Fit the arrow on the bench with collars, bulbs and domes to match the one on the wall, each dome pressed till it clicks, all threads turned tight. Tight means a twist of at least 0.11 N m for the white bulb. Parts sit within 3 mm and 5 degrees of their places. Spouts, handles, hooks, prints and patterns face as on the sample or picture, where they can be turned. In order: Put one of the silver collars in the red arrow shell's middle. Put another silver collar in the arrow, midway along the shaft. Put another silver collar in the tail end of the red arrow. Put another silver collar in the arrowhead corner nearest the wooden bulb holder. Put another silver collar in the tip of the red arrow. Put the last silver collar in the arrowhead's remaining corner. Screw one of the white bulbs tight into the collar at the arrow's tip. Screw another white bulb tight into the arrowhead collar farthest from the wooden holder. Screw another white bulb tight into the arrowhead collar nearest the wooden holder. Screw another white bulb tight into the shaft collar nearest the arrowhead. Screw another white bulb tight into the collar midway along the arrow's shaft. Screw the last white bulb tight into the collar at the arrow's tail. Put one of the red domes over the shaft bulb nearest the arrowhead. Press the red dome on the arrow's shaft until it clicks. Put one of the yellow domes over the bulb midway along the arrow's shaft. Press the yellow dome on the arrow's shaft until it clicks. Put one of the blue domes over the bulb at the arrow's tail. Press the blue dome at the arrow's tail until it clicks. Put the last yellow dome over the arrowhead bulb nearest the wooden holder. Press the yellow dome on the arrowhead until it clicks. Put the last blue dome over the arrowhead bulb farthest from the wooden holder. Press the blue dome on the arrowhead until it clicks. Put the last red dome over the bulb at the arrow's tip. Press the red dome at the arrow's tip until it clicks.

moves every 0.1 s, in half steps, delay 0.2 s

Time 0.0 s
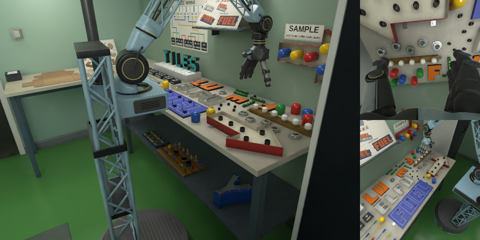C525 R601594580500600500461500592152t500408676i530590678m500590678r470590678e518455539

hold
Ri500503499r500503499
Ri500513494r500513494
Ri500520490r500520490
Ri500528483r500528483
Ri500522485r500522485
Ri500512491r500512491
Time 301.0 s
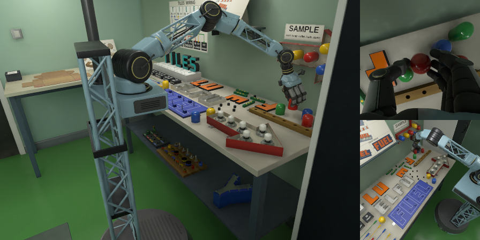C525 R661632590531595505527497404050t500463676i530532678m500537679r470531678e538509590

R457488401499454502500t500509499i500497500m500492499r500497500
R451488408499454502500t500513497i500495499m500490498r500495499
R447486415499456502500
R442486424499456502500t500508498i500499500m500490498r500498500e502446418
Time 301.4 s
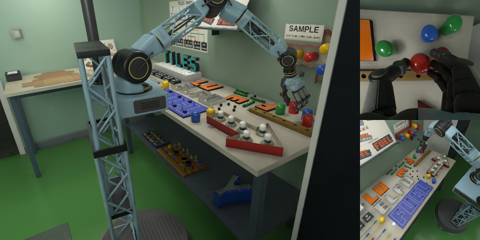C525 R653630572528595513553496415049t500464676i530531678m500537679r470531678e541496575

R439486429501454502500t500504499i500502500m500491498r500501500e498452423
R434488436501454502500t500503500i500503501m500492499r500502501
R431488440499454502500t500502500r500503501
R426488446499454502500t500502500i500502501m500493499
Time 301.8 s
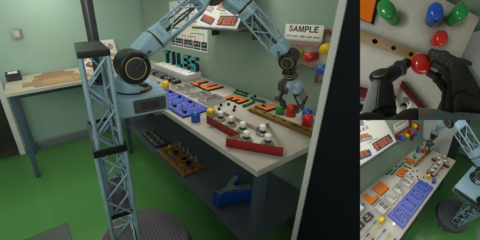C525 R639627554522595523580496440049t500466676i530529677m500538679r470528677e541481553

R420486453499456502500t500502500i500502500r500502500
R416488460499456502500
R414488466499454502500t500502499m500494499e477466465
R410488473499454504500r500501500
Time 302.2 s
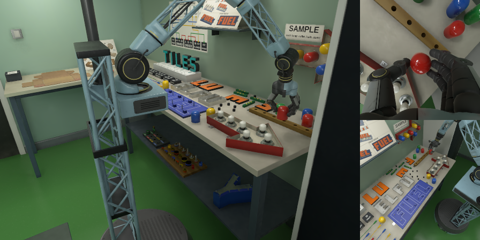C525 R625624544515595528594495465050t500464676i530531678m500537679r470530678e539474543

R404488480499454504500
R400488487501456502500t500504499i500499500m500493499r500499500
R396486492501456502500t500507499i500498500m500491499r500498500
R397488499499458502500t500508498m500491498
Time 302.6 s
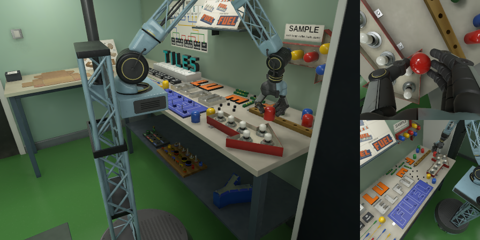C525 R606622538505595530600496498050t500463676i530532678m500537679r470531678e532466535

R403492505499460502500
R420496505499468504500t500506499m500493498e472480503
R445500504499480504500t500504500r500501500e483488508
R470504504499488502500t500503500i500501500m500493499e494496507
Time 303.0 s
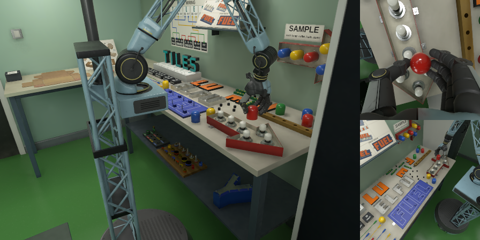C525 R584619538496595531596495528049t500464676i530531678m500537679r470529678e524458530

R489506503t500503500m500494499
R498508499t500503499i500502500r500501500
R500506500499500502500t500502499r500501500
hold
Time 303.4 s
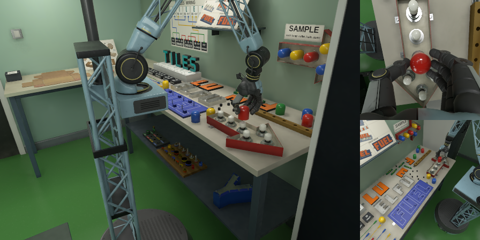C525 R576620538492595530592496538050t500464676i530531678m500537679r470530678e522457531

R500500500t500504499m500493499
Rt500507499i500498500m500492499r500499500
Rt500509498i500497499m500491498r500497499
Rt500509498
Rt500507499i500499500m500492499r500499500
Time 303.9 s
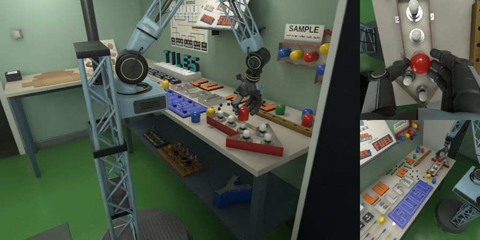C525 R576621538491595530592496539049t500464676i530532678m500536679r470530678e522457531

Rt500505499
R500512500t500504500i500501501m500493499r500501501
R498532499t500503499i500501500r500502500
R498546499t500502499i500502500
R500548500m500494498
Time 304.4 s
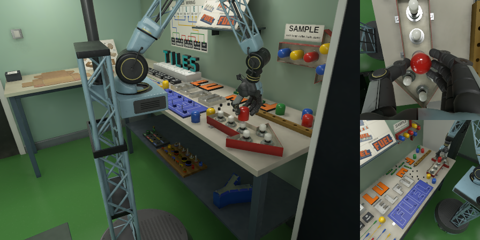C525 R576622538491595530592496538050t500464676i530531678m500537679r470529678e525459531

R500538500t500502500m500494499
R498528499t500505499i500499500m500492498r500499500
R500518500t500509499i500497500m500491499r500498500
R501512498t500511498m500490498r500497500
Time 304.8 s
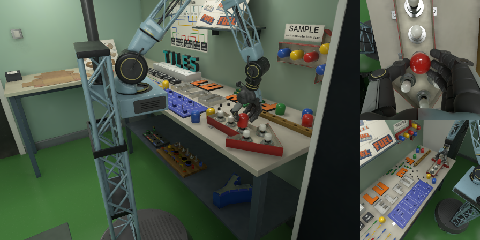C525 R576631538491595530592497538050t500463676i530532678m500536678r470531677e530463530

R502510499t500510498
R499512498t500506499m500492499r500499500
R498512499t500504499i500501500r500501500
R500512500t500503499i500502500m500493498r500502500
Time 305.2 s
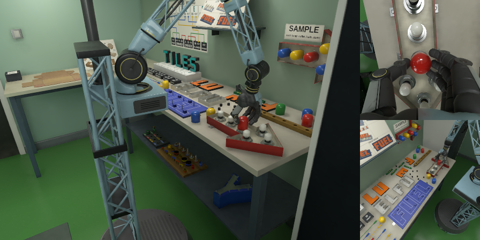C525 R576634538491595530592497538049t500465676i530529677m500537679r470528677e533466529

R499508502t500502499m500493498
R499504502i500502501r500502501
R500500500i500502500m500494499
Rt500505499i500501500m500493499
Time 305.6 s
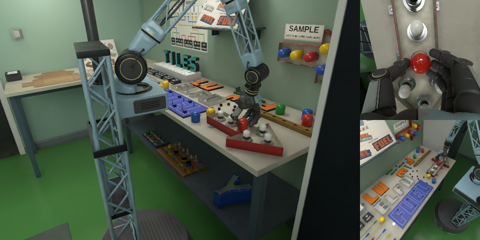C525 R576637538491595530592497538050t500464676i530531678m500537678r470530677e534467529

Rt500506499i500499500m500492499r500499500
Rt500503500i500499500m500496500
Rt500499500m500500499r500500499
Ri500501500m500501500r500501500
Rt500499500i500502500r500502500
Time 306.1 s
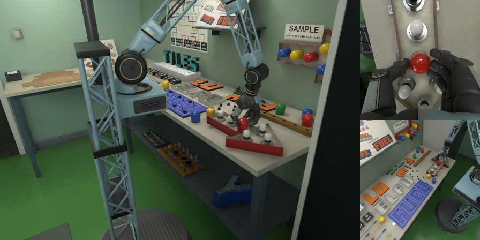C525 R576637538491595530592496538050t500464676i530531678m500537679r470530678e534467529

Rt500499500m500501500r500502500
Rt500498500i500503500m500501500r500503500
Rt500497500i500503500m500503500r500503500
Ri500503500m500502500r500503500
Rt500499500i500503500m500501500r500505500
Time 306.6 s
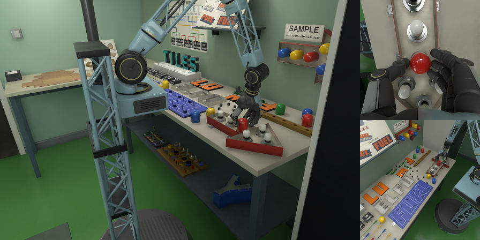C525 R576637538491595530592496538054t500462676i530533678m500539678r470532678e534467529

Rm500499500r500504500
R500492500i500502500m500498500
R500478500
R500468500
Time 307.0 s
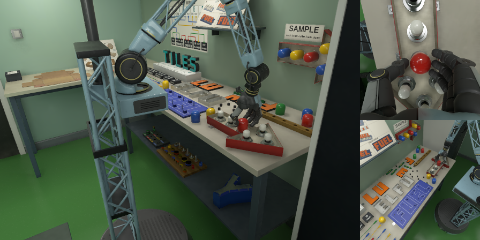C525 R576637538491595530592496538057t500460676i530537678m500540678r470537678e534466529

R498464499
R500472500
hold
R500498500
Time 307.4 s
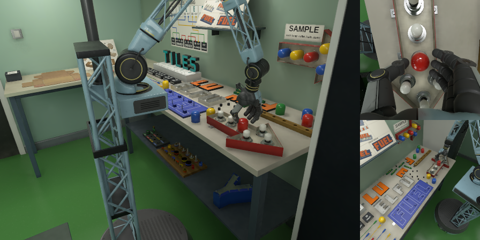C525 R576631538491595530592496538055t500460676i530538678m500539678r470538678e530463529

hold
hold
R500498500t500504500i500497500m500496500r500497500
R500496500t500507500i500493500m500492500r500493500
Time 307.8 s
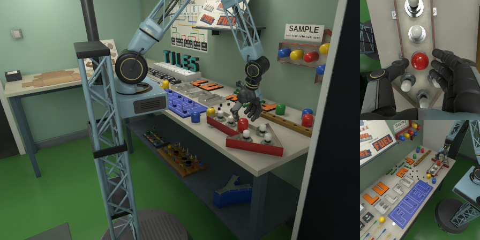C525 R576629538491595530592496538055t500460676i530538678m500539678r470538678e529462530

Rt500510500i500490500m500489500r500490500
Rt500512500i500489500m500488500r500489500
Rt500512500i500488500m500488500r500488500
Rt500504499i500499500m500498499r500499500
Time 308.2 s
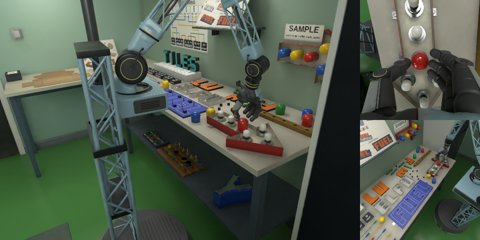C525 R576629538491595530592496538040t500467676i530530678m500530679r470531678e528462530

Rt500513496i500494499m500493498r500494499
Rt500502500i500498500m500497500r500498500
Rt500503500i500496500m500496500r500495500
R500502500t500501500i500499500m500499500r500499500
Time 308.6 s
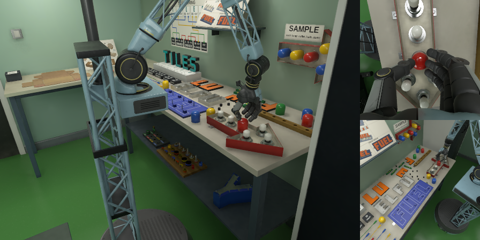C525 R576629538491595530592496538021t500478674i530523678m500522677r470523678e528462530

R500504500
R500506500
R498512499
R498516499
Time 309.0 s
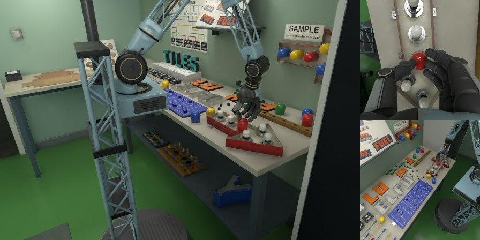C525 R576629538491595530592496538019t500480675i530521678m500522678r470521678e528462530

R500520500
R500524500
R500530500e519518505
R500532500
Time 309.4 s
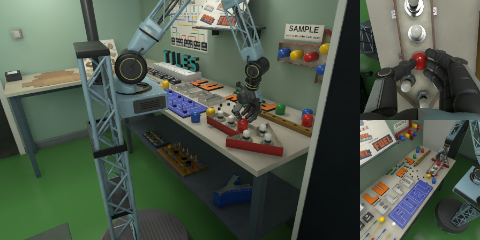C525 R576630538491595530592496538023t500479674i530521678m500525678r470521678e529462529

R499532502
hold
hold
R500520500t500499501i500502500m500496499r500501500
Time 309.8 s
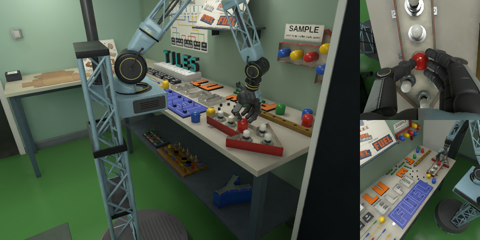C525 R576630538491595530592496538025t500479673i530521678m500527678r470522678e530463530

R500510500t500490502i500510500m500504500r500509500
R500500500t500480502i500518500m500513500r500516500
R499490502t500477502i500519500m500516500r500519500
R493482511499498498500t500478501m500513500
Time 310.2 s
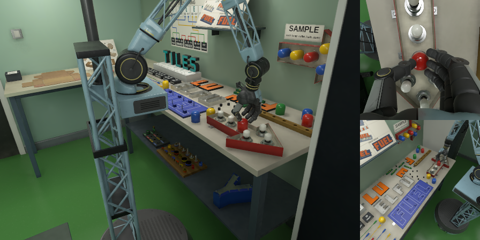C525 R576630538491595530592497538033t500474674i530529678m500530678r470529678e529463530

R487480523497494497500t500489501i500507500
R475480545494488498500r500503500
R464482563490484497500t500499500
R456486579489480495500
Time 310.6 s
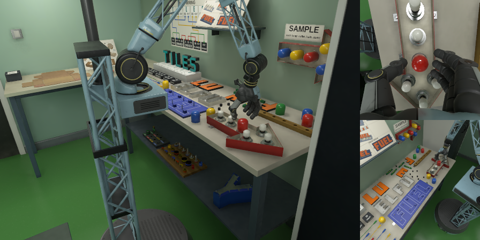C525 R573627543491596527590496542065t500455676i530542678m500543678r470542678e525459534

R449492588489478493500
R448498591488478492500
R448500591488478492500e451488574
R445500593490476491500
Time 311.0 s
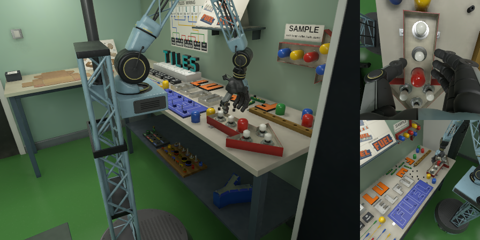C525 R565625557492598519584496554065t500455676i530542678m500543678r470542678e517455542

R446500591490476491500e455490552
R447502589490478491500e462492539
R449504588490478491500e467496539
R452514584492478492500e472506550
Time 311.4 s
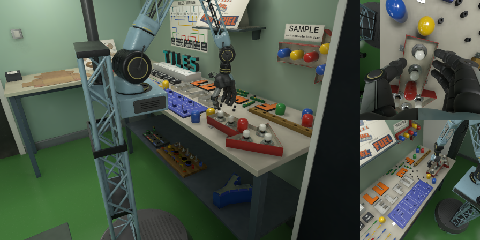C525 R553625576496599510573496568065t500455676i530542678m500543678r470542678e507453556

R457524573494480492500e475514562
R469528552495486495500e485518556
R481524532497492495500e494516538
R492518514
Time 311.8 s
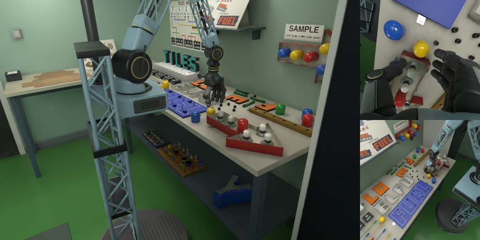C525 R543628593501600504562497578065t500455676i530543678m500543678r470542678e501454567

R497512503
R501506498
R501502498
hold
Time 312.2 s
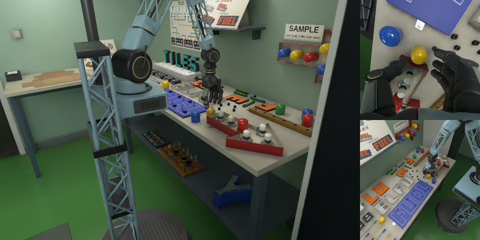C525 R542632596502600503560496580065t500455676i530543678m500543678r470542678e500457572

hold
hold
R499522498
R497540497
R499546498
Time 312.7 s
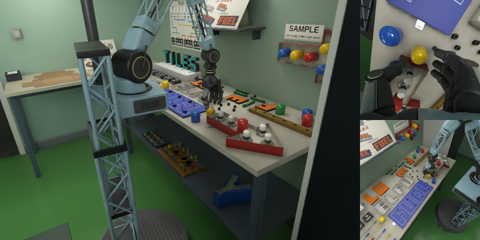C525 R542632596502600503560496580065t500455676i530543678m500543678r470542678e501457572

R499540498
R498530499
R500522500500500500500
R502512501
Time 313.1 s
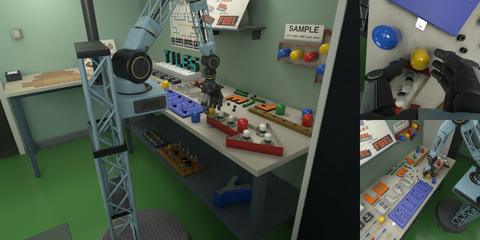C525 R541641595502600503560496580065t500455676i530543678m500543678r470542678e507462575

hold
hold
hold
Rt500502500i500499500m500498500r500498500
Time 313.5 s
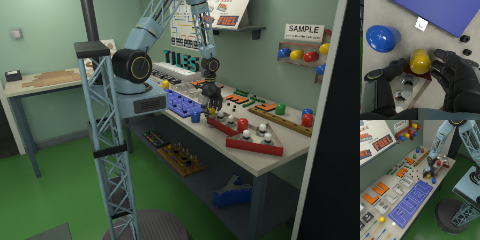C525 R541644595502600503560496580065t500455676i530543678m500543678r470542678e510464576

Rt500505500i500495500m500495500r500495500
Rt500508500
Rt500505500i500495500m500495500r500495500
Rt500505500i500495500m500495500r500495500
Rt500505500i500495500m500495500r500495500
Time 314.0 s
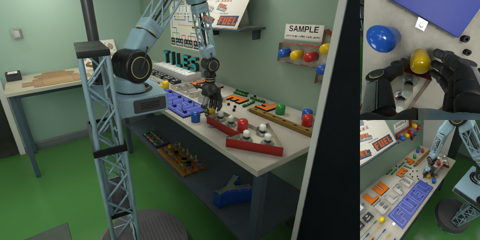C525 R541644595502600503560496580056t500459676i530539678m500539678r470539678e510464576

Rt500501500i500501500m500499500r500501500
Rt500509498i500497499m500496499r500497499
Rt500517495i500493498m500491497r500493498
Rt500523493i500489498m500487497r500489498
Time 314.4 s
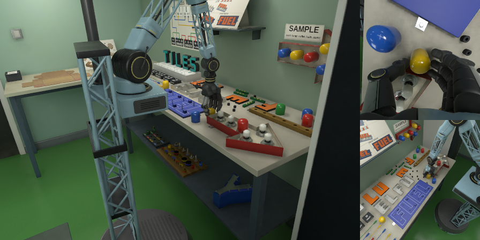C525 R541644595502600503560496580051t500462676i530535678m500537678r470535678e510464576

R499498498t500519494m500485496
R498488499t500516496i500494499m500479496r500493499
R500474500t500511498i500498500m500483498r500496500
R502450499t500507499i500501501m500485498r500498500
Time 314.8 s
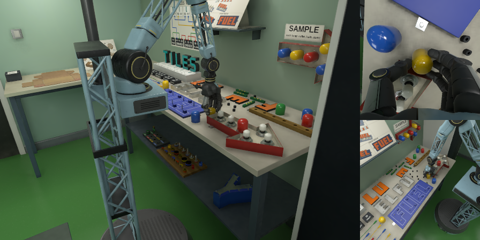C525 R541643595502600503560496580048t500469674i530526676m500541678r470528676e510464576

R507428491t500505499i500503501m500488498r500501500
R513414475t500503500i500504501m500489499r500503501
R525414453t500501500i500504501m500490499r500504501
R542432429t500501500i500504501m500491499
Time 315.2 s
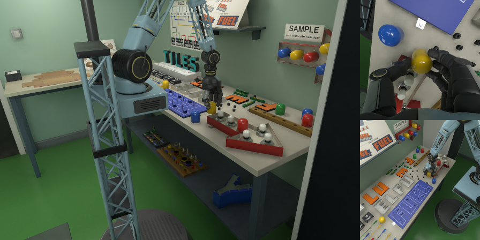C525 R542631594502600503560496580049t500468675i530527677m500540679r470527677e502457572

R553454413t500501500
R559478404t500501500i500502500m500493499r500502500e518490449
R557492404t500501500i500502500
R555500407
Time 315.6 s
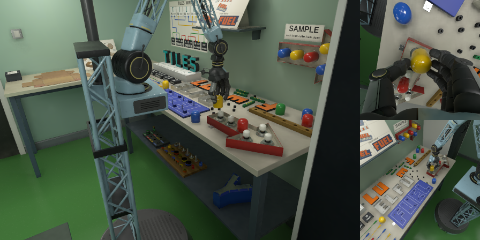C525 R551618579502600503560496580050t500465676i530531678m500538679r470531678e497449558

R550502416t500503499m500493498
R538506438t500505499i500499500m500492498r500499500
R523508463t500506499i500498500r500498500
R509508484t500508498m500492498
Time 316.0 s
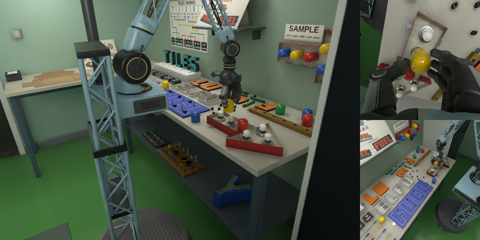C525 R563619559502600503560496580050t500463676i530532678m500537678r470532678e505449546

R501506496
R500504500t500507499m500493499
R499504502t500505499
Rt500504499m500493499
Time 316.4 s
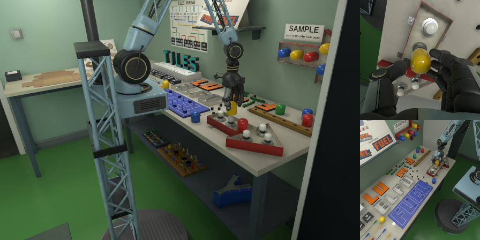C525 R564620557502600503560496580050t500465676i530531678m500538678r470530678e507450546

R500500500t500503499i500501500r500501500
Rm500493499
Rt500502500
Rt500504500m500492499
Rt500505499i500499500m500491499r500499500
R500504500t500506499
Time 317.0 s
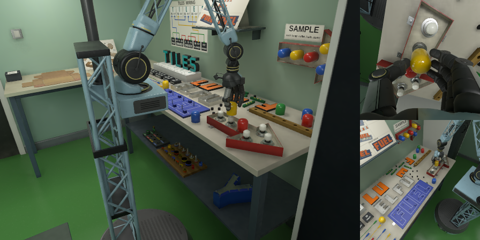C525 R565620557502600503560496580050t500464676i530531678m500537679r470531678e508450546

R499522502m500493499
R498542501t500505499i500501500m500494499r500501500
R498550499t500503499
R501546498m500495499
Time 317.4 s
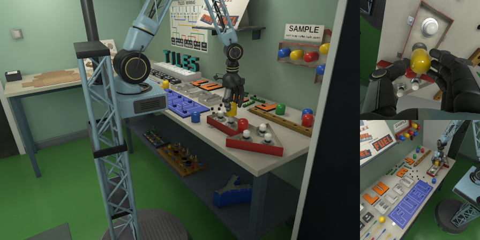C525 R564623557502600503560496580050t500464676i530531678m500537679r470530678e511453547

R500534500t500502499i500501500r500501500
R500524500t500504499m500493498
R500516500t500506499i500499500m500492498r500499500
R502512499t500508498i500498499m500492498r500498499
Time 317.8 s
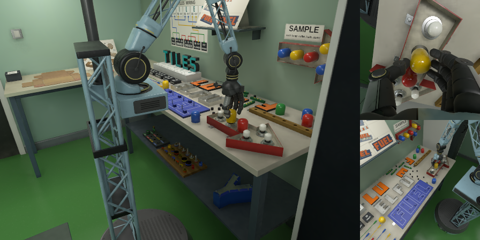C525 R564632557502600503560497580051t500463676i530532678m500537679r470531678e518457548

R501510498t500510498i500497499m500491498r500497499
R498512499t500509498
R498512499i500499500r500499500
R500510500t500506499m500492499
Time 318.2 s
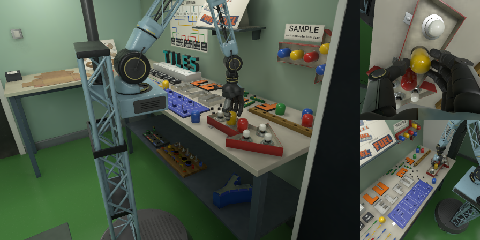C525 R565635557502600503560496580049t500465676i530530677m500537678r470529677e520459548

Ri500501501r500501501
R500502500t500505499
Rt500504500m500493499
Ri500501500r500501500
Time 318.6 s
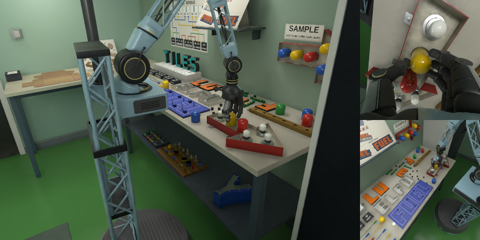C525 R564636557502600503560496580050t500465676i530530677m500537678r470530677e521460548

Rt500502500m500495499
Rt500501500m500498500
Rt500500499m500501500
hold
Rt500499500i500501500m500501500r500501500
Rt500499500i500502500m500501500r500502500
Rt500497500i500504500m500503500r500504500
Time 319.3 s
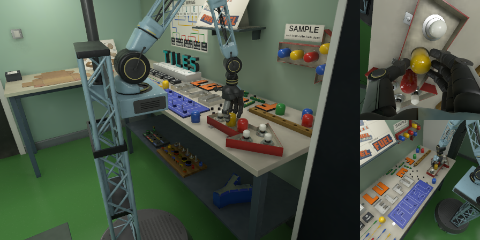C525 R564637557502600503560496580052t500463676i530531678m500539678r470531678e521460548

Rt500496500m500503500
hold
R500500500t500499500i500503500m500499500r500504500
R500498500m500498500
R500486500m500497500
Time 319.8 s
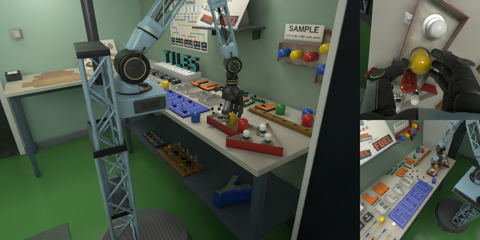C525 R564637557502600503560496580058t500460676i530535678m500541678r470535678e522460548

R500472500
R500464500
R498466499
R500480500
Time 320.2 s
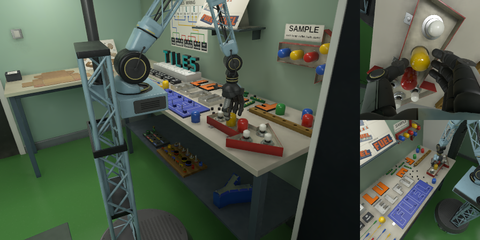C525 R564632557502600503560496580056t500460676i530537678m500539678r470538678e518457547

hold
hold
R500498500t500501500i500499500m500498499r500499500
R500496500t500505500i500495500m500494499r500495500
